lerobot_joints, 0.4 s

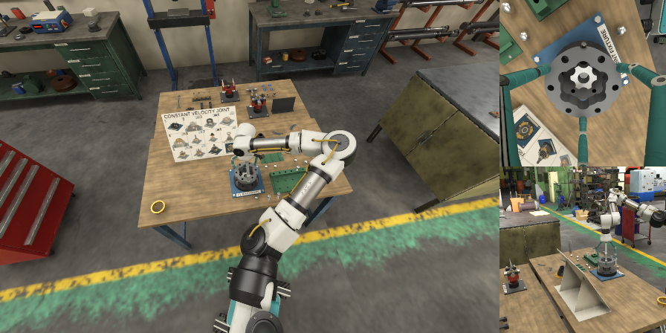R joints 54 133 -66 129 106 -69 -54, 201 -613 108, 0 1 -100, 59 81 1, 113, tips 0 -62 199, 54 32 200, -54 32 200. Torso joints 313. Base. Head -76 56. Camera 47 -85 986, 14 -54 -83, -97 -24 0
{"j1.pos": 54.0, "j2.pos": 132.6, "j3.pos": -65.5, "j4.pos": 129.5, "j5.pos": 106.4, "j6.pos": -68.6, "j7.pos": -54.5, "grip.pos": 64, "thumb_x.pos": 0.0, "thumb_y.pos": -61.9, "thumb_z.pos": 199.3, "index_x.pos": 54.4, "index_y.pos": 31.9, "index_z.pos": 200.3, "middle_x.pos": -54.4, "middle_y.pos": 32.0, "middle_z.pos": 200.2, "t1.pos": 312.9, "forward.pos": 0.0, "left.pos": 0.0, "turn_left.pos": 0.0, "pan.pos": -75.9, "tilt.pos": 56.0}

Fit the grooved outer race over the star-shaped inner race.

{"j1.pos": 54.3, "j2.pos": 132.9, "j3.pos": -66.5, "j4.pos": 130.0, "j5.pos": 106.0, "j6.pos": -67.6, "j7.pos": -54.5, "grip.pos": 56, "thumb_x.pos": 0.0, "thumb_y.pos": -36.2, "thumb_z.pos": 198.3, "index_x.pos": 20.4, "index_y.pos": 11.8, "index_z.pos": 196.3, "middle_x.pos": -20.9, "middle_y.pos": 11.9, "middle_z.pos": 196.2, "t1.pos": 313.3, "forward.pos": 0.1, "left.pos": 0.0, "turn_left.pos": 0.0, "pan.pos": -75.9, "tilt.pos": 56.0}
